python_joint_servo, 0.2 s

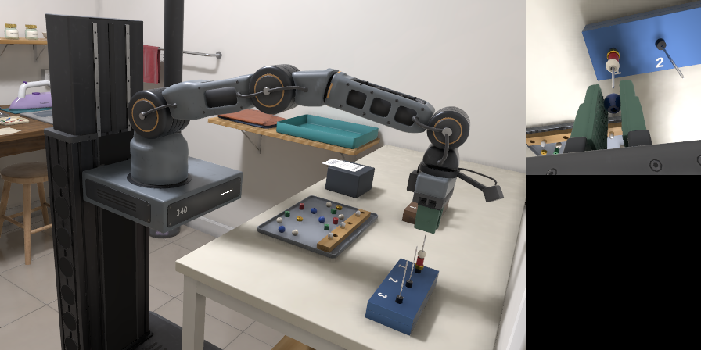R joints -8 66 35 0 80 8, 690 85 142, -1 0 -100, 0 -100 0, 16. Torso joints 495. Base. Camera 829 -760 477, -50 81 -32, 84 54 8
arm.servo_j([-0.134, 1.147, 0.605, 0.001, 1.396, 0.137])
arm.gripper.move(0.016)
torso.move(0.495)
base.move(0.000, 0.000, 0.000)

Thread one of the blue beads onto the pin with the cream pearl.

arm.servo_j([-0.134, 1.151, 0.616, 0.002, 1.381, 0.137])
arm.gripper.move(0.010)
